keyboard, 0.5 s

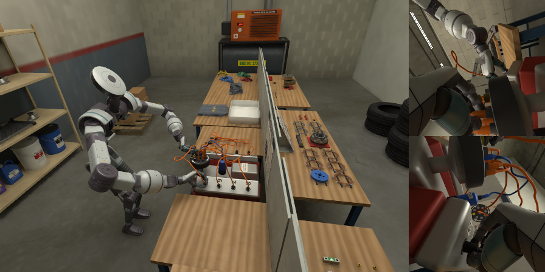R -42 1077 1131, 82 54 -21, 50 -48 73, 10, tips 26 41 152, 32 76 155, 8 66 151. L -110 983 1400, 90 17 -40, 35 28 89, 7, tips 16 -47 152, 34 -72 155, 8 -76 156. Base. Camera 1148, -2 52 85, 100 4 0

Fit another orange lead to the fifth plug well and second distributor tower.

R> a34 r23 s17 z25 thumb -1 -11 3 index 2 11 1 middle 1 8 2 L> a43 r26 w38 z16 thumb 0 13 3 index 0 -9 2 middle 1 -7 1
